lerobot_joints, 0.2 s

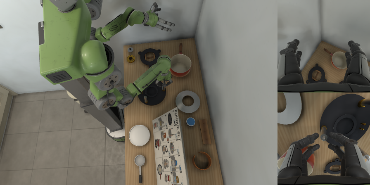R joints -24 -22 38 85 136 126 -9, 375 -66 866, 0 0 -100, -98 20 0, 25, tips 18 -20 147, 18 21 146, -18 20 146, -18 -20 146. L joints -16 -61 70 116 127 91 -91, 458 200 1162, 79 21 -58, 26 -96 0, 126, tips 18 74 147, 18 -74 147, -18 -74 147, -18 74 147. Torso joints 816. Base. Camera 202 -607 2040, -1 40 -91, 96 -24 -11
{"right_j1.pos": -24.1, "right_j2.pos": -22.3, "right_j3.pos": 37.9, "right_j4.pos": 85.4, "right_j5.pos": 135.6, "right_j6.pos": 126.0, "right_j7.pos": -8.9, "right_grip.pos": 20, "right_thumb_x.pos": 18.0, "right_thumb_y.pos": -20.3, "right_thumb_z.pos": 146.7, "right_index_x.pos": 18.4, "right_index_y.pos": 21.0, "right_index_z.pos": 146.3, "right_middle_x.pos": -18.4, "right_middle_y.pos": 20.2, "right_middle_z.pos": 146.4, "right_ring_x.pos": -18.4, "right_ring_y.pos": -20.4, "right_ring_z.pos": 146.4, "left_j1.pos": -16.0, "left_j2.pos": -60.6, "left_j3.pos": 69.8, "left_j4.pos": 116.2, "left_j5.pos": 127.2, "left_j6.pos": 91.0, "left_j7.pos": -91.1, "left_grip.pos": 100, "left_thumb_x.pos": 18.4, "left_thumb_y.pos": 74.0, "left_thumb_z.pos": 146.6, "left_index_x.pos": 18.4, "left_index_y.pos": -74.0, "left_index_z.pos": 146.6, "left_middle_x.pos": -18.4, "left_middle_y.pos": -74.1, "left_middle_z.pos": 146.5, "left_ring_x.pos": -18.4, "left_ring_y.pos": 74.1, "left_ring_z.pos": 146.5, "t1.pos": 816.3, "forward.pos": 0.0, "left.pos": 0.0, "turn_left.pos": 0.0}

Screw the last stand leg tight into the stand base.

{"right_j1.pos": -24.6, "right_j2.pos": -25.6, "right_j3.pos": 41.3, "right_j4.pos": 84.4, "right_j5.pos": 136.3, "right_j6.pos": 124.7, "right_j7.pos": -36.0, "right_grip.pos": 20, "right_thumb_x.pos": 18.0, "right_thumb_y.pos": -20.7, "right_thumb_z.pos": 146.7, "right_index_x.pos": 18.4, "right_index_y.pos": 21.4, "right_index_z.pos": 146.0, "right_middle_x.pos": -18.4, "right_middle_y.pos": 20.5, "right_middle_z.pos": 146.5, "right_ring_x.pos": -18.4, "right_ring_y.pos": -19.8, "right_ring_z.pos": 146.5, "left_j1.pos": -16.0, "left_j2.pos": -60.6, "left_j3.pos": 69.8, "left_j4.pos": 116.2, "left_j5.pos": 127.2, "left_j6.pos": 91.0, "left_j7.pos": -91.1, "left_grip.pos": 100, "left_thumb_x.pos": 18.4, "left_thumb_y.pos": 74.0, "left_thumb_z.pos": 146.6, "left_index_x.pos": 18.4, "left_index_y.pos": -74.1, "left_index_z.pos": 146.5, "left_middle_x.pos": -18.4, "left_middle_y.pos": -74.1, "left_middle_z.pos": 146.5, "left_ring_x.pos": -18.4, "left_ring_y.pos": 74.1, "left_ring_z.pos": 146.5, "t1.pos": 816.3, "forward.pos": 0.0, "left.pos": 0.1, "turn_left.pos": 0.0}
